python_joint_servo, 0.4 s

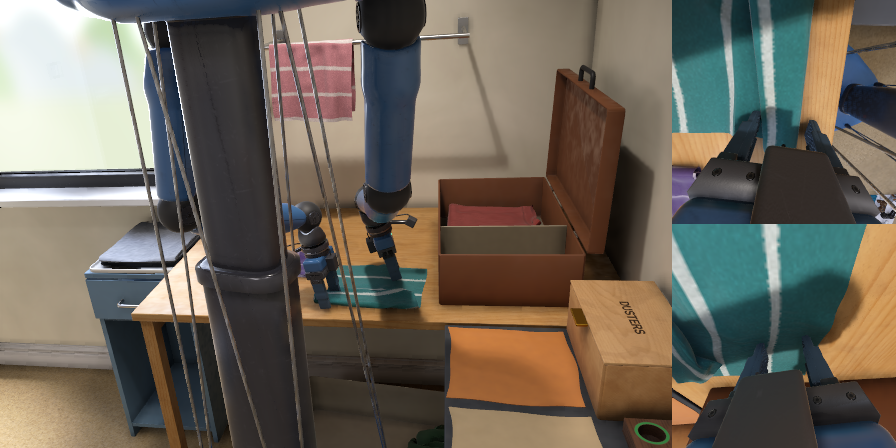R joints -27 13 61 -15 -76 -81, 467 -84 776, 10 -24 -97, 93 38 0, 50. L joints -34 -14 92 9 -71 -57, 289 37 778, 1 -19 -98, -100 -3 -1, 65. Torso joints 798. Base. Camera -895 -507 1516, 85 37 -38, 37 -93 -8
right.servo_j([-0.470, 0.219, 1.071, -0.270, -1.321, -1.417])
right.gripper.move(0.050)
left.servo_j([-0.586, -0.252, 1.607, 0.158, -1.245, -0.993])
left.gripper.move(0.065)
torso.move(0.798)
base.move(0.000, 0.000, 0.000)

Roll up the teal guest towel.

right.servo_j([-0.470, 0.194, 1.138, -0.267, -1.363, -1.420])
left.servo_j([-0.576, -0.257, 1.634, 0.165, -1.262, -0.984])
left.gripper.move(0.068)
